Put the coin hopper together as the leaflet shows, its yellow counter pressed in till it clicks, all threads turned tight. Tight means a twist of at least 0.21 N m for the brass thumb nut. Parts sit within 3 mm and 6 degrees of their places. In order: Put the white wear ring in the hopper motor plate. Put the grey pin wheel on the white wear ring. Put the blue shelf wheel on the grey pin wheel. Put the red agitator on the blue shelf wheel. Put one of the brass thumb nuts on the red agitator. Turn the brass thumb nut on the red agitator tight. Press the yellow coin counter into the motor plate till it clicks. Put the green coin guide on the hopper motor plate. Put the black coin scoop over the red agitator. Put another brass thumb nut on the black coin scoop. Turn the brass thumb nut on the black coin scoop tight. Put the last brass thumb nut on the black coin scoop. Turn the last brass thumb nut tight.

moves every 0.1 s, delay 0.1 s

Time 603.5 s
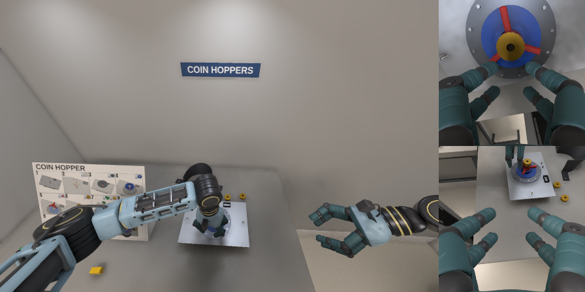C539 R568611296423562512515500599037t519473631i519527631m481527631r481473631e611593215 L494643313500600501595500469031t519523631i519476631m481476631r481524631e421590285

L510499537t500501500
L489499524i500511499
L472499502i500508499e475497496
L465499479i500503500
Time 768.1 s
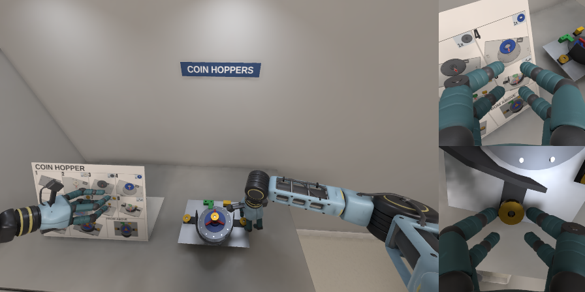C539 R528651322500600501481499598034t518475631i519525631m481525631r481475631e597585290 L407610318546557568583500444018t518517630i519483631m481483631r481517631e375546211

R501460499
R501453499e505482505
R501448499e505479506
R501447499
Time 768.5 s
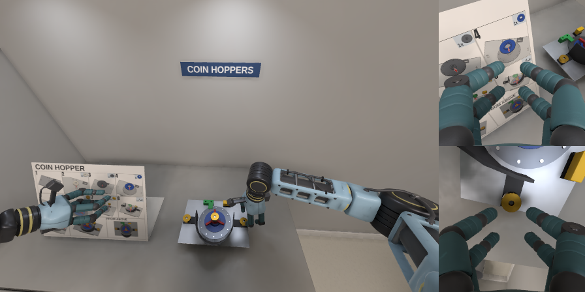C539 R528640322500600501481499598034t518475631i519525631m481525631r481475631e599581291 L407610318546557568583500444018t518517630i519483631m481483631r481517631e375546211

R501451499
R501459499
R501473499
hold
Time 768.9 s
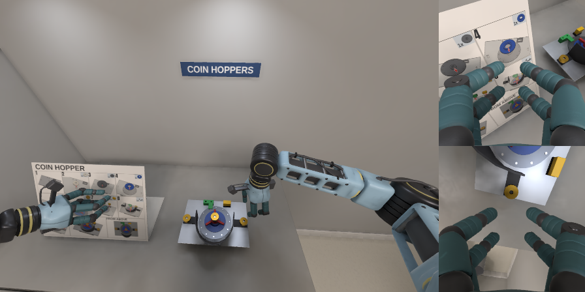C539 R529623322500600501481499598034t518475631i519525631m481525631r481475631e599575293 L407610318546557568583500444018t518517630i519483631m481483631r481517631e375546211

hold
hold
hold
hold
